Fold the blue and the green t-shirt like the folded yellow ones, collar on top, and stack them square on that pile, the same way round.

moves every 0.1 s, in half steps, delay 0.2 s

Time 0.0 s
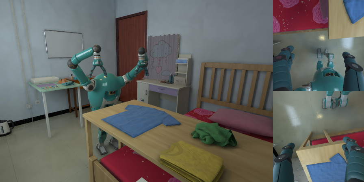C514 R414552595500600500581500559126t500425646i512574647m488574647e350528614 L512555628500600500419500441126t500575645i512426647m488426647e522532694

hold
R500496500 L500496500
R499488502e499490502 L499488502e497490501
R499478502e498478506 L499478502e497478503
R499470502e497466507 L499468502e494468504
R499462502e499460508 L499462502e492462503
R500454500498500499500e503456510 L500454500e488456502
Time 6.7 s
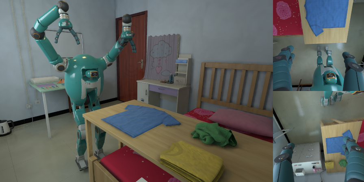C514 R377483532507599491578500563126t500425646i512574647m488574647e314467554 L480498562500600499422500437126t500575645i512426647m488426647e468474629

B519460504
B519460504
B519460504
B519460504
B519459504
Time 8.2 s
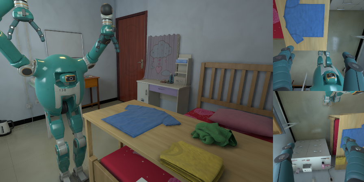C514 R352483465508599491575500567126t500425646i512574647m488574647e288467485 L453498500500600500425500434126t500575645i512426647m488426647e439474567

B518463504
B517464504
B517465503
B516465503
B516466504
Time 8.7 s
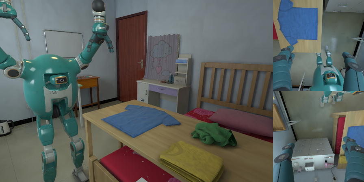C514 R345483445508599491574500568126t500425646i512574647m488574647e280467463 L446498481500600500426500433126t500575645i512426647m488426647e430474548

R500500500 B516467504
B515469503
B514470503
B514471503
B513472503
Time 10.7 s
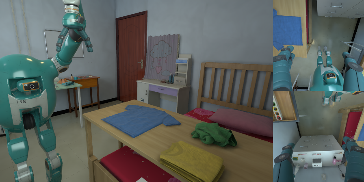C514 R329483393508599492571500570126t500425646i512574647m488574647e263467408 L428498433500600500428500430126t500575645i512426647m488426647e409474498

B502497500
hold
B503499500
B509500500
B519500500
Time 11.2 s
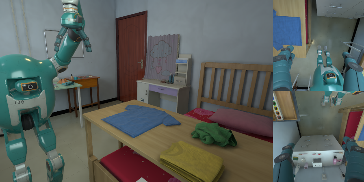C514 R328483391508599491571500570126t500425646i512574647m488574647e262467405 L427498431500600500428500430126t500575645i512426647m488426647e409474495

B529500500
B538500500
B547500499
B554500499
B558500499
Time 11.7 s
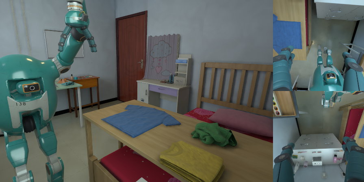C514 R338483381509599491571500570126t500425646i512574647m488574647e271467397 L437498421500600499428500430126t500575645i512426647m488426647e417474487

B562500500
B566500500
B568500499
B568500499
B567500499
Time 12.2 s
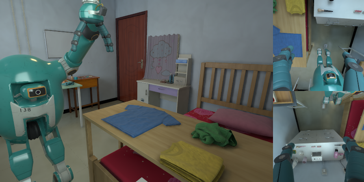C514 R362483357509599491571500570126t500425646i512574647m488574647e293467374 L461498397500600499428500430126t500575645i512426647m488426647e440474464

B564499499
B560499499
B555500500
B549500500
B541500499
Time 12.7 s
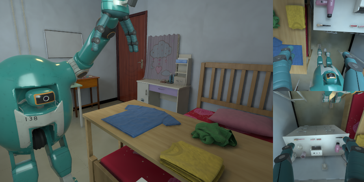C514 R384483333508599491572500570126t500425646i512574647m488574647e318467348 L484498373500600500428500431126t500575645i512426647m488426647e465474437

B532500499
B524500500
B515500500
hold
hold
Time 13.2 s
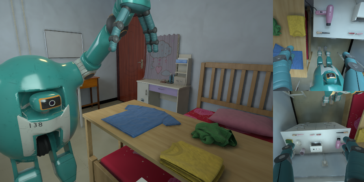C514 R399483317508599492572500570126t500425646i512574647m488574647e333467333 L499498357500600500428500431126t500575645i512426647m488426647e480474422

hold
hold
hold
hold
hold
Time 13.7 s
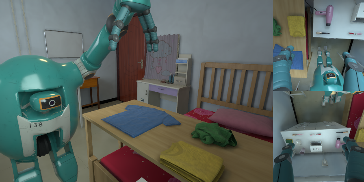C514 R399483318509599491572500570126t500425646i512574647m488574647e333467332 L498497357500600499428500431126t500575645i512426647m488426647e481474421

hold
hold
B501500504
L501502498 B502500510
B503499517
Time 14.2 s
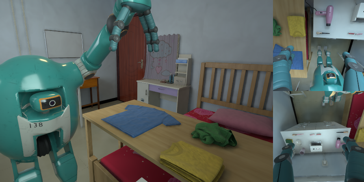C514 R399483318508599491572500570126t500425646i512574647m488574647e334467332 L499498357500600499428500431126t500575645i512426647m488426647e481474421

B504499523
L500500500 B506499529
B508499535
B509499542
R503502499 B509500547
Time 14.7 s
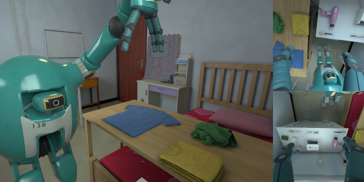C514 R410483318509599492566500576126t500425646i512574647m488574647e342467327 L506498365501600500434500425126t500575645i512426647m488426647e482474426

B510499553
B512499558
B513499562
B513499566
B514499570
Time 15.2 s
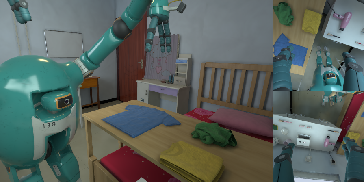C514 R432483321510599494551500586126t500425646i512574647m488574647e365467318 L518498384501600499448500414126t500575645i512426647m488426647e484474441

B515499574
B515499576
B516499579
B516498581
B517498582
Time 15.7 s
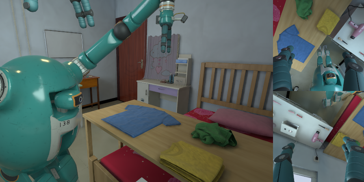C514 R468483335512599497523500597126t500425646i512574647m488574647e400467312 L531498421501600500476500403126t500575645i512426647m488426647e482474463

B517499583
B517499584
B517499584
B517499583
B516499582
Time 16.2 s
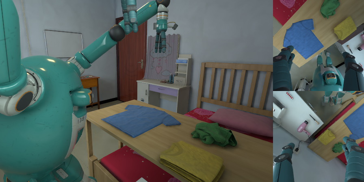C514 R499483360512599501492500600126t500425646i512574647m488574647e442467317 L532498462501600500508500400126t500575645i512426647m488426647e472474486

B516499580
B516499578
B515499575
B514499573
B514499569
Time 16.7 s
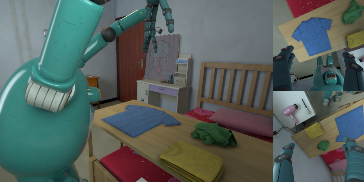C514 R520483393511599504462500592126t500425646i512574647m488574647e479467335 L520498500501600500538500407126t500575645i512426647m488426647e456474505

B513498565
B512498560
B511499555
B510499550
B509499545
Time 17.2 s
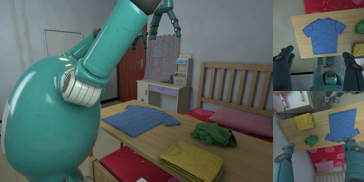C514 R529483421510599507442500581126t500425646i512574647m488574647e504467358 L505498525501600500558500418126t500575645i512426647m488426647e438474516

B508499539
B507500533
B505500527
B504499520
B503499513
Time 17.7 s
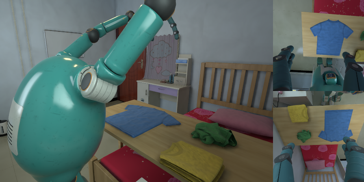C514 R531483443508599508428500570126t500425646i512574647m488574647e517467375 L489498541501600500571500430126t500575645i512426647m488426647e426474521

B502500507
hold
hold
hold
hold
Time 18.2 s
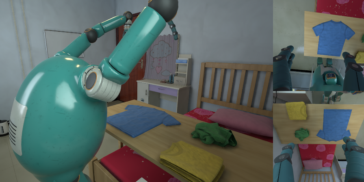C514 R531483447508599509426500567126t500425646i512574647m488574647e520467381 L485498544500600500574500432126t500575645i512426647m488426647e422474522

hold
hold
hold
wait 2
R503500497500502500500
R509498493503504499500
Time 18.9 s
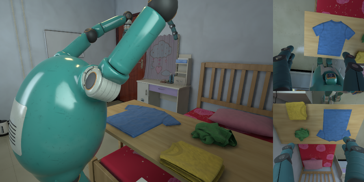C514 R531483447508599509426500567126t500425646i512574647m488574647e520467381 L485498544500600500574500432126t500575645i512426647m488426647e422474522

R514496486505508498500
R522494479507510499500e498502473
R528494473508514497500e496502468
R533494468510516496500e500506463
R537496463512518498500e502510458
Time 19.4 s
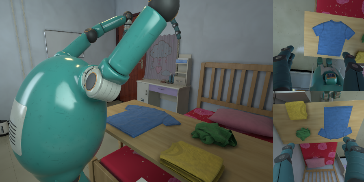C514 R535482444510599512431498572126t500425646i512574647m488574647e520468377 L485498544500600500574500432126t500575645i512426647m488426647e422474522

R543498457513520499500e502512453
R549502453513522499500e503516450
R553508450515524500500e507524447
R555514449517524500500e509530445
R555524449518524503500e513536447
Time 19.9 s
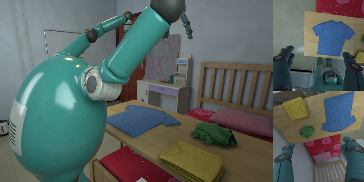C514 R547482433515596522445489583126t500425646i512574647m488574647e521471365 L485498544500600500574500432126t500575645i512426647m488426647e422475522

R556528452517522505500e515540448
R556538458519522508500e518546451
R557550467518520509500e522554457
R555560477517516511500e529562466
R549566492518514514500e530564473
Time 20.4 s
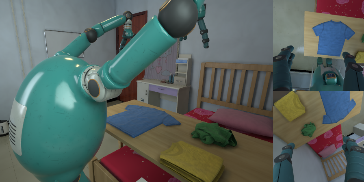C514 R562490421516592535466472590126t500425646i512574647m488574647e525481350 L485498544501600500574500432126t500575645i512426647m488426647e422474522

R543574507517512516500e535566484
R538580522513506516500e539568494
R536586534509502515500e540566508
R531594545505500515500e542566519
R524596553503496514500e544564531
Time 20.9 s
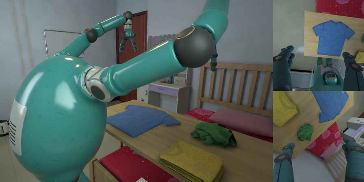C514 R575509422507588548480455587126t500425646i512574647m488574647e534499345 L485498544500600500574500432126t500575645i512426647m488426647e422474522

R516600563499492513500e544560542
R507596572495490511500e539550548 Le502500501
R495592582494486509500e536542556
R483588588493484506500e534538564
R473582588492482503500e530532569
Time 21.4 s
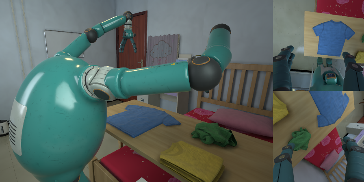C514 R579533437494588547481452586126t500425646i512574647m488574647e546516354 L485498544500600500574500432126t500575645i512426647m488426647e423475522

R466578588489480500500e525524571
R464570583488478497500e521516571
R464572572484478496500e518514572
R469568561483478493500e512510570
R473560551482478491500e508504566
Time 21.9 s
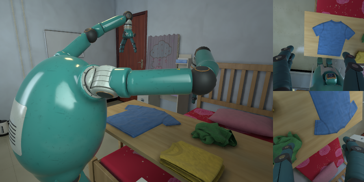C514 R570558463484592535464461585126t500425646i512574647m488574647e553524373 L485498544500600500574500432126t500575645i512426647m488426647e422474522

R474558543483478489500e505500562
R477554536483480489500e502500559
R481542531484480487500e500496554
R483538526486482488500e499494551
R486534523485484489500e497496544
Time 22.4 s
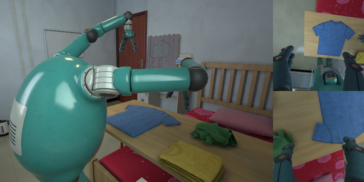C514 R563573475488598516445480581126t500425646i512574647m488574647e555525391 L485498544500600500574500432126t500575645i512426647m488426647e422474522

R490524520487486488500e497492540
R491522516489488489500e495494533
R493514512492490493500e496494526
R494510509494492493500e496494520
R496510505495494496500e497498514
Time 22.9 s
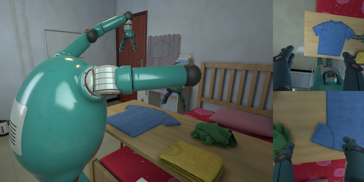C514 R560581480497600503433496574126t500425646i512574647m488574647e554524404 L485498544500600500574500432126t500575645i512426647m488426647e423475522

R498502504e498498506
hold
R500504500500500500500
hold
R500500500
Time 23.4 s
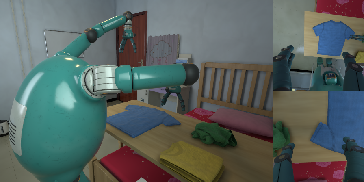C514 R559583481499600500430500571126t500425646i512574647m488574647e553523407 L485498544500600500574500432126t500575645i512426647m488426647e422474522

hold
L503502499
L509508495498504499500
L518516488495508496500
L526526483491510494500
L534534475490512494500e505510504
L542544465486516492500e507514505
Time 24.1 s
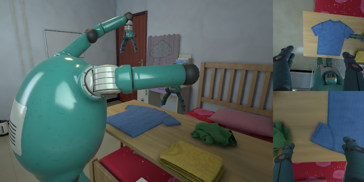C514 R559583481500600500430500571126t500425646i512574647m488574647e553523407 L487500543502600499571498430126t500575645i512426647m488426647e423475523

L549550453483520489500e509520510
L553558444479522487500e511522511
L556564432475522488500e515528511
L557566419469520485500e515534515
L555568408464520483500e515538517
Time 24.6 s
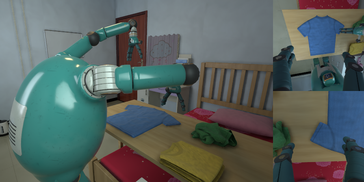C514 R560583481500600500430500571126t500425646i512574647m488574647e553523407 L500512532509598484558482421126t500575645i512426647m488426647e426480525

L551566397459518483500e514538514
L546566387455514484500e515544517
L543564379448508485500e514550519
L538554375445504486500e513552516
L533546377444498488500e514554514
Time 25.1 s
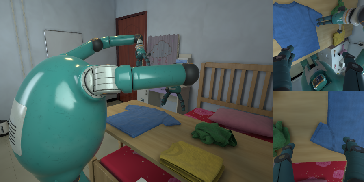C514 R559583481500600500430500571126t500425646i512574647m488574647e553523407 L513528508516587453541451423126t500575645i512426647m488426647e430490528

L529538382445490493500e512552513
L527530392449480499500e508546512
L527522407457474504500e508534507
L529512423467470506500e506518500
L530510437477466508500e506504496
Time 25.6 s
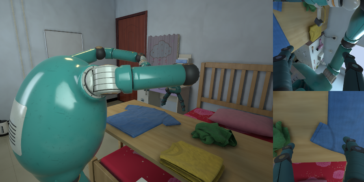C514 R559583481499600500430500571126t500425646i512574647m488574647e553523407 L524542471527548417537415463126t500575645i512426647m488426647e434504532

L528506447485462509500e503488493
L526510459494462510500e504480491
L522512468495460511500e505474487
L518516477497458512500
L512518486498456514500
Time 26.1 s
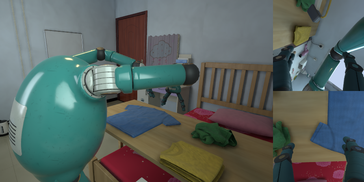C514 R560583481500600500430500571126t500425646i512574647m488574647e553523407 L531544456548535419549413492126t500575645i512426647m488426647e436504530

L509522495495454517500
L511522505490450520500
L514524512484444524500
L516526519478438528500
L512530524473436530500
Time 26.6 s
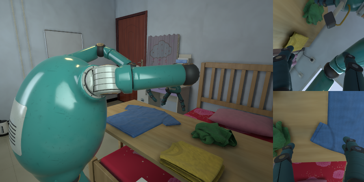C514 R559583481500600500430500571126t500425646i512574647m488574647e553523407 L536550452573541446559423522126t500575645i512426647m488426647e438497526

L504534528467432532500e521514485
L496542531465428533500
L483548530463428537500
L472554525460426540500
L463554517459426542500
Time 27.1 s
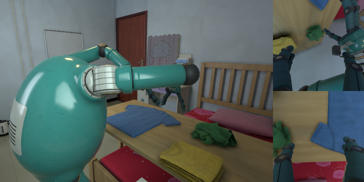C514 R560583481500600500430500571126t500425646i512574647m488574647e553523407 L538559460582555483547454575126t500575645i512426647m488426647e443499522

L452554506459428542500e522532488
L447550498464434541500e518536492
L443544492466440540500e516534492
L441534485471446538500e514528493
L440530482476450538500e512528492
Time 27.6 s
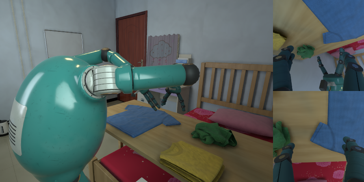C514 R560583481500600500430500571126t500425646i512574647m488574647e553523407 L526574464558581506493497600126t500575645i512426647m488426647e449507519

L443522481481456536500e512526492
L446516480484462534500e509522493
L446514478485468531500e509522495
L454504481489472526500e504516495
L461502484492478525500e504516495
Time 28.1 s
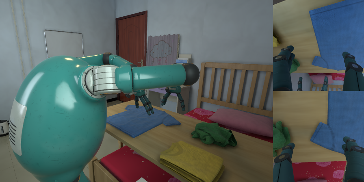C514 R559583481499600500430500571126t500425646i512574647m488574647e553523407 L509582459524597505449508586126t500575645i512426647m488426647e452514517

L467502486494482521500e504512495
L474502489496486516500e503510497
L483498493498492510500e503506499
L489498495498496506500
L494500498498498504500
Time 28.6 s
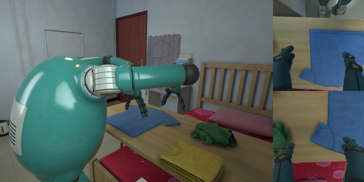C514 R560583481500600500430500571126t500425646i512574647m488574647e553523407 L498583454503600501431502573126t500575645i512426647m488426647e453518515

hold
hold
R500504500t500502500i500498500m500498500 L500504500t500497500i500503500m500503500
R500508500t500511500i500489500m500489500 L501508498t500489500i500511500m500511500
R502512501t500512500i500488500m500488500 L502512496t500488500i500512500m500512500
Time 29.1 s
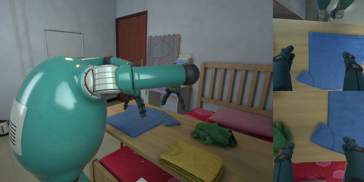C514 R560583481500600500430500571126t500425646i512574647m488574647e553523407 L497583454500600500430500571126t500575645i512426647m488426647e453518515

R502512501t500511500i500489500m500489500 L502512496t500489500i500511500m500511500
R502512501t500508499i500490499m500490499 L502512496t500492500i500511500m500511500
R502512501t500506500i500489500m500489500 L502512496t500494500i500511500m500511500
R502512501t500505500i500489500m500489500 L502514496t500495500i500511500m500511500
R502514501t500506500i500488500m500488500 L500514496t500494500i500511500m500511500
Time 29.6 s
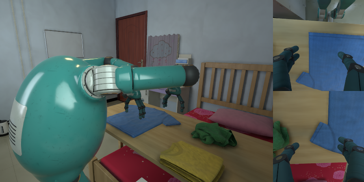C514 R560586481499600500430500571104t500439646i512559647m488559647e553525407 L497585453500600500430500571103t500561646i512441647m488441647e454520515

R502516501t500507500i500489500m500489500 L500514496t500493500i500511500m500511500
R502516501t500508500i500489500m500489500 L502514496t500492500i500511500m500511500
R502514501t500508500i500488500m500488500 L502516496t500492500i500511500m500511500
R502514501t500509500i500488500m500488500 L502516496t500491500i500512500m500512500
R502516501t500509500i500488500m500488500 L502516494t500491500i500512500m500512500
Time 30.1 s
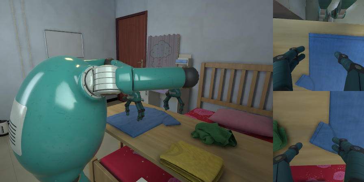C514 R560590482500600500430500571078t500448646i512543647m488543647e553527407 L497589452500600500430500571078t500552646i512457647m488457647e455522514

R502518501t500509500i500488500m500488500 L500516494t500491500i500512500m500512500
R502518501t500510500i500495500m500495500 L500518496t500491500i500507500m500507500
R502518501t500512500i500494500m500494500 L502518496t500489500i500506500m500506500
R502516501t500512500i500496500m500496500 L502518494t500488500i500504500m500504500
R502516501501500498500i500499500m500499500 L500516494i500501500m500501500
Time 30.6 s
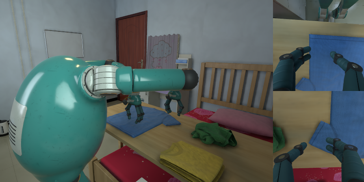C514 R561594482499600500430500571049t500461646i512527647m488527647e553529408 L498594451500600500430500571049t500539646i512473647m488473647e456525513

R502516501t500508498i500492498m500492498 L500516494t500492498i500508498m500508498
R500516500t500504500i500499500m500499500 L502516496t500496500i500501500m500501500
R502518501t500506498i500495499m500495499 L502518496t500493498i500506499m500506499
R502518501t500512497i500492498m500492498 L502516496t500487496i500508497m500508497
R502516501t500501500i500502500m500502500 L502516496t500499500i500498500m500498500
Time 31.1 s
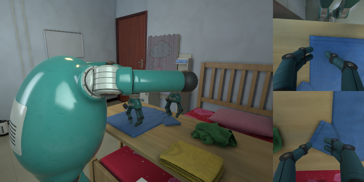C514 R561598482500600500430500571029t500475645i512521646m488521646e553531408 L498599449500600500430500571030t500526645i512479646m488479646e457528511

R502514501 L502516494
R502514501t500494502 L500516494
R502514501i500503501m500503501 L500514496
R502514501 L502512496
R502514501 L502512496
